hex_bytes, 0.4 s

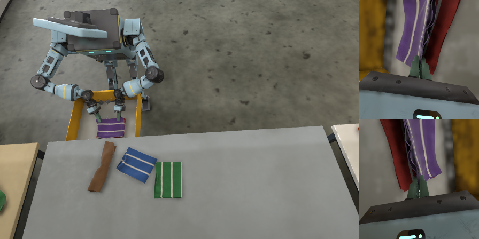R -672 1318 668, 24 75 -62, 3 -64 -77, 4. L -528 1317 673, -21 75 -63, -2 64 77, 4. Base. Camera 2000, -4 89 45, 100 5 0

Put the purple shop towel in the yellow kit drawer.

8037B77FF7DB7FA7F1F9A7FB8387F784580980AF98800800800
